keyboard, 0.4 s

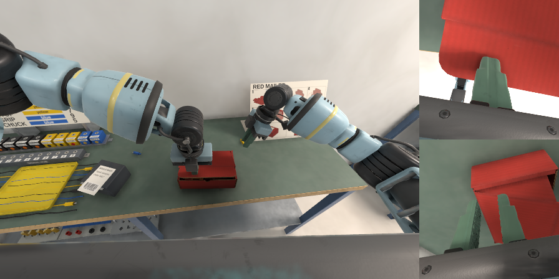R 145 425 413, -32 95 -1, 2 0 -100, 22. L -50 421 275, -1 100 9, 100 0 3, 0. Base. Head -1 45. Camera 589, 0 71 71, 100 0 0

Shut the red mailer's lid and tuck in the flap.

R> a92 f26 w51 L> d1 f46 s15
